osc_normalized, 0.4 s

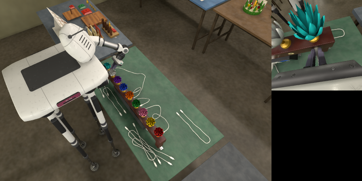R 455 230 936, -68 2 -74, 3 100 0, 11. Base. Camera -20 -858 2248, 32 47 -82, 81 -58 -2

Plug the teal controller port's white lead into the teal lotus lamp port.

[0.071, -0.003, 0.004, 0.000, 0.000, 0.000, 0.99, -0.004, 0.000, 0.002]
